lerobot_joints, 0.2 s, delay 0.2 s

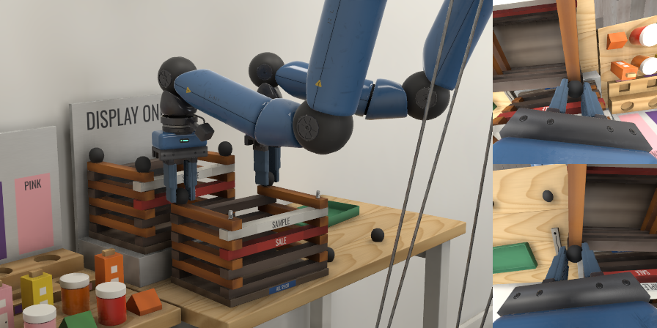R joints -33 15 90 0 -105 27, 453 29 977, 0 0 -100, -11 99 0, 28. L joints 6 7 100 0 -108 -27, 477 253 978, 0 0 -100, 37 93 0, 28. Torso joints 830. Base. Camera -595 1233 1323, 66 -72 -19, -74 -68 -1
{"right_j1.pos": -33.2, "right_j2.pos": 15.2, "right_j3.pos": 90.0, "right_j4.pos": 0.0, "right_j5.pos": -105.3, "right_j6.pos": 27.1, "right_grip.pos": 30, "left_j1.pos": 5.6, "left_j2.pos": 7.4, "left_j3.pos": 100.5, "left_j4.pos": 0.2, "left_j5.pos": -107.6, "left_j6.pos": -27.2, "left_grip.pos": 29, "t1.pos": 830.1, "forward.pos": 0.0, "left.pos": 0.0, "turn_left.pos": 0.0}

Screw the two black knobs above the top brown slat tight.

{"right_j1.pos": -33.0, "right_j2.pos": 15.1, "right_j3.pos": 90.0, "right_j4.pos": 0.2, "right_j5.pos": -105.2, "right_j6.pos": 81.7, "right_grip.pos": 0, "left_j1.pos": 5.6, "left_j2.pos": 7.4, "left_j3.pos": 100.5, "left_j4.pos": 0.3, "left_j5.pos": -107.9, "left_j6.pos": -82.0, "left_grip.pos": 0, "t1.pos": 830.0, "forward.pos": 0.0, "left.pos": 0.0, "turn_left.pos": 0.0}
